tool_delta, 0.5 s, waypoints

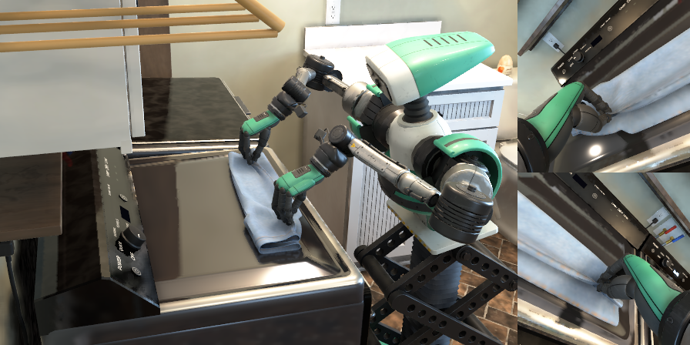R -9 746 1667, -11 99 -3, -95 -11 -28, 0, tips 15 43 125, 20 55 127, 2 49 125, -13 47 121, -27 48 109. L 70 747 1352, -12 99 -3, 96 13 26, 0, tips 16 -38 124, 22 -50 126, 8 -49 125, -12 -47 122, -27 -49 109. Base. Camera 1734, 0 43 90, 100 -1 0

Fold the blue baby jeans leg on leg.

R500500501503500500500t504538480i499478490m503490494r500500500l500501500 L500500503497500500500t503467483i497520491m497510494r500499500l500500500 B500500500
